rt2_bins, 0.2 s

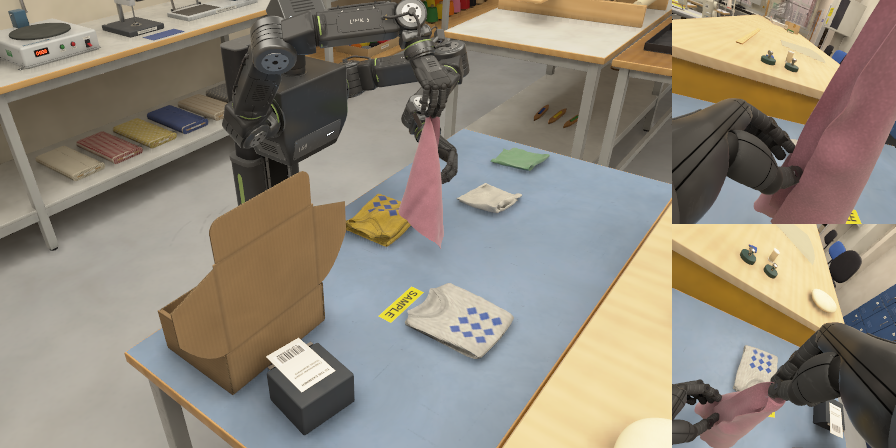R 561 -83 386, 0 0 -100, 93 -37 0, 0, tips 12 33 105, 15 43 105, 3 42 106, -10 39 102, -23 40 92. L 559 -66 224, 25 -83 -50, -96 -29 0, 15, tips 12 -25 105, 17 -53 106, 4 -53 105, -10 -54 102, -23 -55 92. Base. Camera 1186 -1118 882, -56 62 -55, 76 65 -4

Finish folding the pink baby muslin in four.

0 128 128 128 128 128 128 255 128 128 128 128 128 128 128 128 128 128 128 128 128 128 128 128 128 121 128 128 128 208 128 128 128 128 128 128 128 128 128 128 128 128 128 128 128 128 128 128
